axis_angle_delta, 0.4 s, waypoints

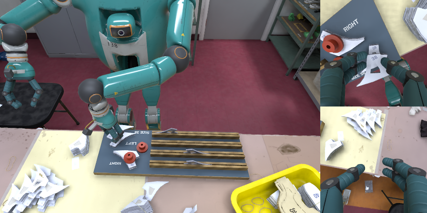R 434 -321 187, 54 0 -84, 22 -96 14, 33, tips 0 -26 145, 12 25 146, -12 25 147. L 496 -12 92, -6 3 -100, -55 -83 0, 26, tips 0 22 146, 12 -20 146, -12 -21 147. Base. Camera 913 195 716, -67 -4 -74, -4 100 -1

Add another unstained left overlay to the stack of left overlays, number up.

right position: 0.0 0.0 0.0; gripper: 3.4; thumb: 0.0 0.0 0.0; index: 0.0 0.0 0.0; middle: 0.0 0.0 0.0
left position: 0.0 -0.1 -2.5; rotation: -0.03 1.00 0.00 3.2; gripper: 2.4; thumb: 0.0 -0.1 0.0; index: 0.0 0.1 0.1; middle: 0.0 0.1 0.0
base: 0.0 0.0 0.0
